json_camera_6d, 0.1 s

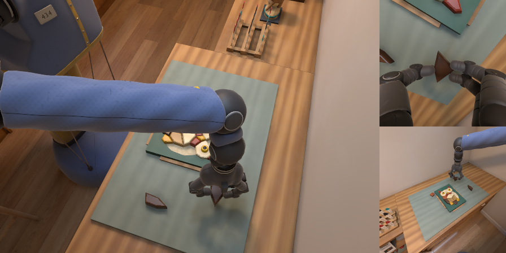R 81 193 857, -1 56 83, 99 -9 6, 30, tips 0 -28 159, 15 24 160, -15 24 160. Base. Camera 893, 0 -56 -83
{"arm": {"position": [0.081, 0.193, 0.857], "rotation": [-0.108, -0.825, 0.555, 0.994, -0.086, 0.064], "gripper": 0.030, "thumb": [0.000, -0.028, 0.159], "index": [0.015, 0.024, 0.160], "middle": [-0.015, 0.024, 0.160]}, "base": [0.000, 0.000, 0.000]}

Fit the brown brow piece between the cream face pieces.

{"arm": {"position": [0.081, 0.170, 0.874], "rotation": [-0.495, -0.723, 0.483, 0.869, -0.408, 0.280], "gripper": 0.015, "thumb": [0.000, -0.022, 0.156], "index": [0.015, 0.019, 0.158], "middle": [-0.015, 0.020, 0.158]}, "base": [0.000, 0.000, 0.000]}
